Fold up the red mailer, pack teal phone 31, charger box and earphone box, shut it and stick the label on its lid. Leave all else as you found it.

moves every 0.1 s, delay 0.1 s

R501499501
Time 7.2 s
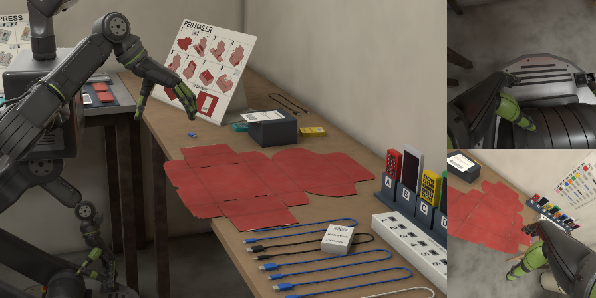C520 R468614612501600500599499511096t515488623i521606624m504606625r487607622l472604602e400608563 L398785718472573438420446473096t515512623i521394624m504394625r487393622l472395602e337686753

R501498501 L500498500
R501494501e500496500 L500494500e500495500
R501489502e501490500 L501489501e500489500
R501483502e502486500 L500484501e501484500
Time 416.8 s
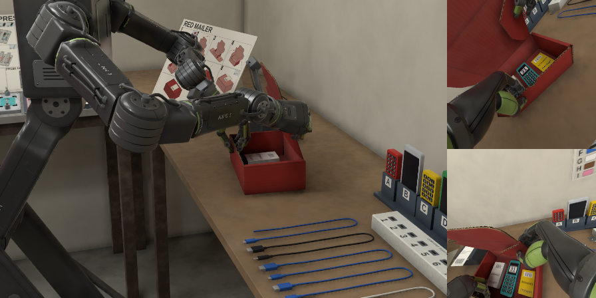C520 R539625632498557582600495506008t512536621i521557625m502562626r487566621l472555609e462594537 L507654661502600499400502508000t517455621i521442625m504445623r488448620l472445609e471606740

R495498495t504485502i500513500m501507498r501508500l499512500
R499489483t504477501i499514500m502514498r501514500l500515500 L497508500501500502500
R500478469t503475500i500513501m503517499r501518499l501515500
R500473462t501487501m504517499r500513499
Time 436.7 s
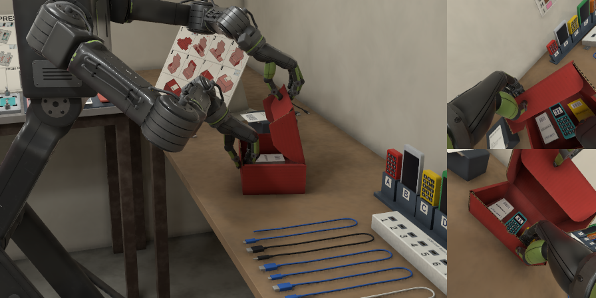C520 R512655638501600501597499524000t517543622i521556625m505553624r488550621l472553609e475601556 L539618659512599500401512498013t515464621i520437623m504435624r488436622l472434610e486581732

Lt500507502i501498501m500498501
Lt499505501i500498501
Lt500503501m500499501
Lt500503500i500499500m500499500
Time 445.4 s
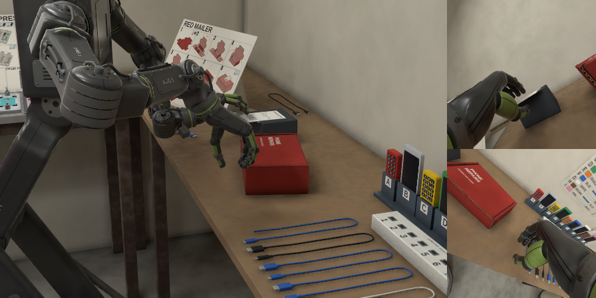C520 R506636595500600500597500523029t515525624i521569625m504569626r487569621l472571609e446579521 L513649713584547527455588486029t515476624i521432626m504431625r488431622l472430609e442612761

L506499502t500498500i500502500
L503499501t500499500m500501500
Lt500497500i500503500
Lt500499500i500501500m500501500
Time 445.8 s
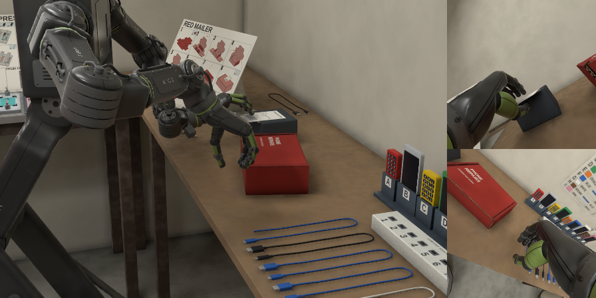C520 R506636595500600500597500523029t515525624i521569625m504569626r487569621l472571609e446579521 L517649714584547527455588486022t515471624i521435625m504433625r488435622l472433609e443612760

Lt500497500i500502500r500505500l500505500
Lt500497500i500505500m500505500
Lt500497500r500505500l500505500
Lt499497500i500505500m500505500r500505500l500505500
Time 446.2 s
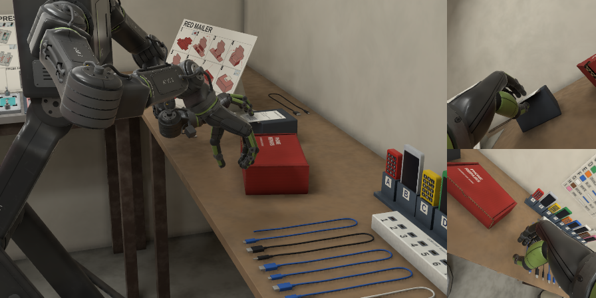C520 R506636595500600500597500523029t515525624i521569625m504569626r487569621l472571609e446579521 L517649714584547527455588486017t516469624i521438625m504435625r488438622l472436609e443612760

Lt499497500i500504500m500505500r500505500l500505500
Lt500497500m500505500
Lt500496500m500505500
Lt500499500i500502500m500500499
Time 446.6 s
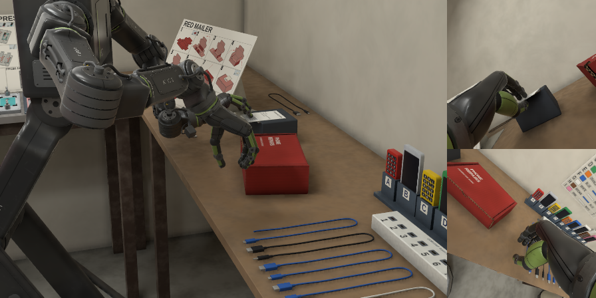C520 R506636595500600500597500523029t515525624i521569625m504569626r487569621l472571609e446579521 L517649714584547527455588486006t515464624i521444626m504443625r488444622l472442609e443612760

Lt500497499i500503499m500500499
Lt500499499i500501499m500501500
Lt500497499i500502499r500506500l500504500
Ll500506500
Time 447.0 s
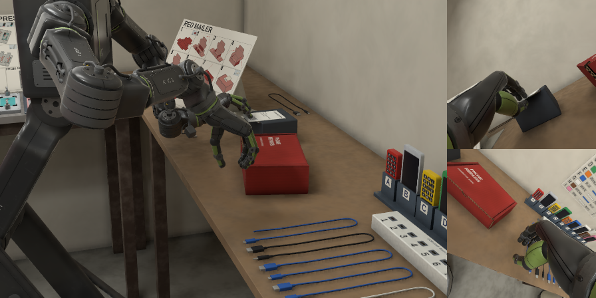C520 R506636595500600500597500523029t515525624i521569625m504569626r487569621l472571609e446579521 L517649714584547527455588486003t515462624i521446625m504443625r488444622l472442609e443612760

hold
Lr500501499
Lr500502499
Lr500501499
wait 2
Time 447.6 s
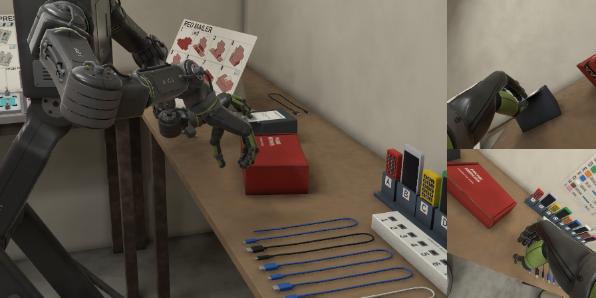C520 R506636595500600500597500523029t515525624i521569625m504569626r487569621l472571609e446579521 L517649714584547527455588486002t515462624i521446625m504445625r487448622l472448609e443612760

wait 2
L499497501
L497489500
L495479499
L493475499
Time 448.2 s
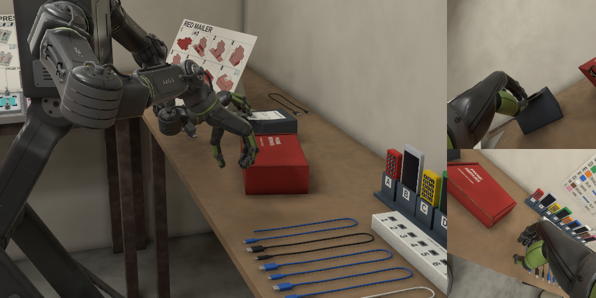C520 R506636595500600500597500523029t515525624i521569625m504569626r487569621l472571609e446579521 L517646714584547527455588486000t515461623i521447625m504445625r487449621l472448609e443611761

L492474499
L492474498e501490507
L493474498
L493475498
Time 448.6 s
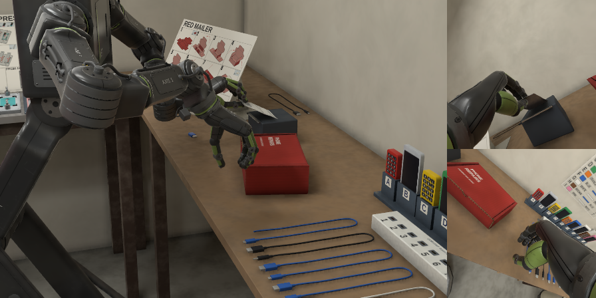C520 R506636595500600500597500523029t515525624i521569625m504569626r487569621l472571609e446579521 L514635713584547526455588486000t515461623i521447625m504445625r487449621l472448609e442607764

L492475499
L492475499
L493477499
L495485499
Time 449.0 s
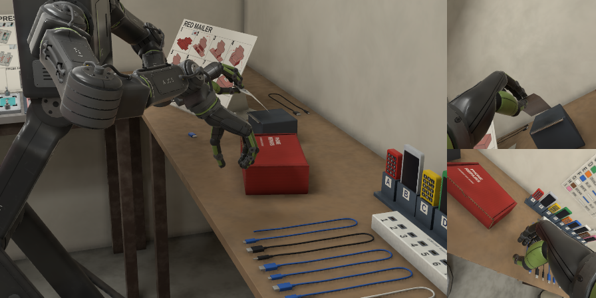C520 R506636595500600500597500524029t515525624i521569625m504569626r487569621l472571609e446579521 L511625712584547527455588486000t515461623i521447625m504445625r487449621l472448609e441604767

hold
hold
hold
L502500485500502500500e511507491
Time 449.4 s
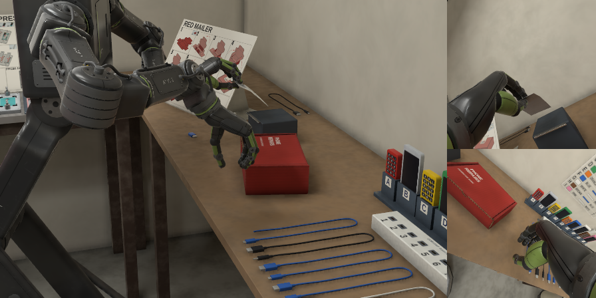C520 R506636595500600500597500523029t515525624i521569625m504569626r487569621l472571609e446579521 L510623712584547527455588486000t515461623i521447625m504445625r487449621l472448609e441603768

L505501468500504500500e519515481
L508502455500505500500e524522472
L509503450500506500500e524523467
L509502447500507500500e524522464
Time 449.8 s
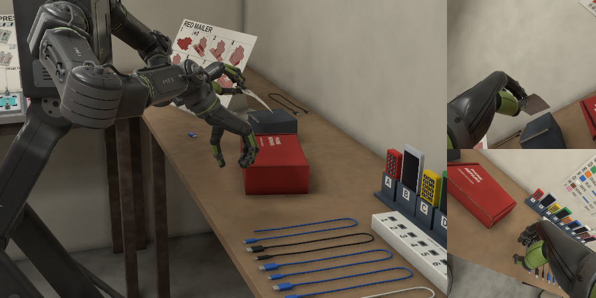C520 R506636595500600500597500523029t515525624i521569625m504569626r487569621l472571609e446579521 L513624697585547522454588489000t515461623i521447625m504445625r487449621l472448609e448609760

R500499501500499500500t500505500i500496500m500494500r500495500l500495500 L509500446500507500500e524518462
R507499507500493500500 L510499446499507500500e523516460
R514501513500486500500t500505500i500496500m500494499r500495500l500495500 L511499447499507500500e521513460
R518501516500482500500t500504500i500496500m500494499r500495500l501495500 L511499448500507500500e519510460
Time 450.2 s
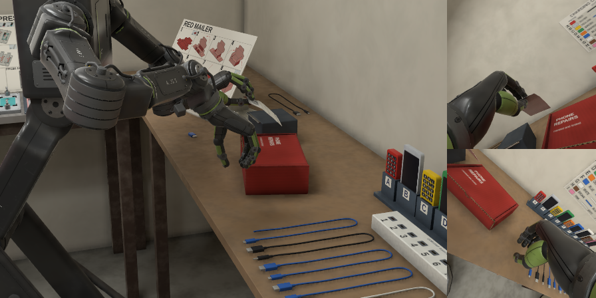C520 R508636597500600500595500530020t515529624i521566625m504563626r487565621l472567609e447579522 L518624673587547513453588493000t515461623i521447625m504445625r487449621l472448609e458617744

R519501517500481500500t500504500i500496500m500495500r500495500l501495500 L511499448500507500500e517507460
R519500517500481499500t500504500i500496500m500496500r500495500l500495500 L510501448500507500500e515505459
R518500517500482499500t500504500i500496500m500496500r500495500l500495500 L509504452500506500500e512504462
R518500516501482500500t500504500i500496500m500495500r500495500l500495500 L505510470499504500500
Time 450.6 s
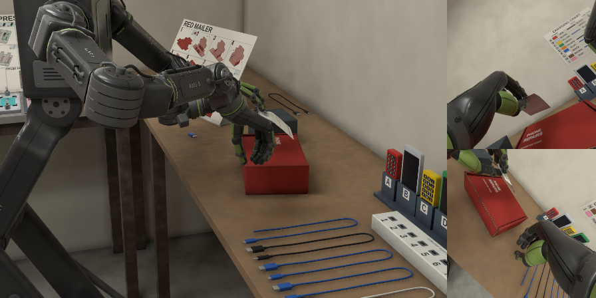C520 R515637603500600500585501553011t515533624i521561625m504558625r487560622l473562609e454580526 L523625653588547506453588497000t515461623i521447625m504445625r487449621l472448609e466621726

R518501516501482500500t500504500i500495500m500495500r500495500l500495500 L501514491499502500500
R519500517500482499500t500505500i500495500m500495500r500495500l500495500 L498516501
R519500518500482499500t500505500i500495500r500496500l500496500 L497516502
R519501517500482499500t500505500i500495500 L495517501
